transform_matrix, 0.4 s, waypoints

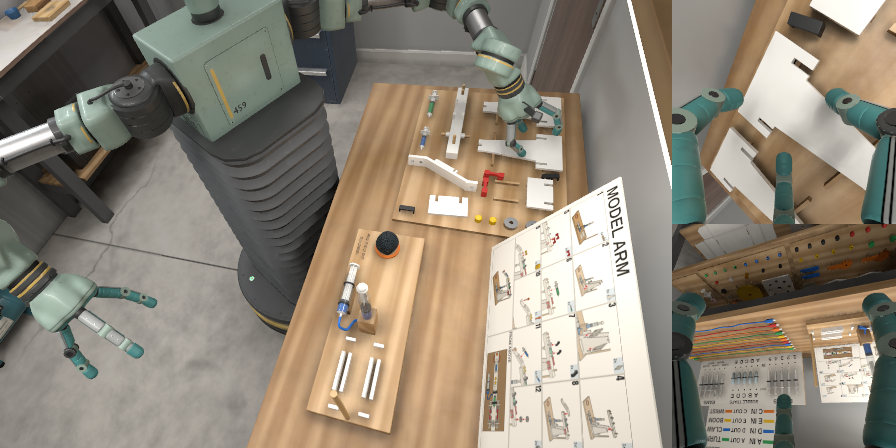R 365 -503 189, 56 16 -81, 18 93 31, 142, tips 0 -82 147, 71 41 147, -71 41 147. L 576 448 67, 44 25 -86, 5 -97 -25, 82, tips 0 50 146, 42 -24 147, -43 -25 146. Base. Camera 839 -348 799, -49 33 -81, 69 71 -13
right matrix: -0.807 0.181 0.562 0.365 0.322 0.933 0.162 -0.503 -0.495 0.312 -0.811 0.189; gripper: 0.142; thumb: 0.000 -0.082 0.147; index: 0.071 0.041 0.147; middle: -0.071 0.041 0.147
left matrix: 0.894 0.048 0.445 0.576 -0.071 -0.966 0.247 0.448 0.441 -0.253 -0.861 0.067; gripper: 0.082; thumb: 0.000 0.050 0.146; index: 0.042 -0.024 0.147; middle: -0.043 -0.025 0.146
base: 0.000 0.000 0.000

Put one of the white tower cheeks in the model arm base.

left matrix: 0.894 0.048 0.446 0.590 -0.071 -0.967 0.246 0.456 0.443 -0.252 -0.860 0.040; gripper: 0.083; index: 0.043 -0.024 0.147; middle: -0.043 -0.024 0.146
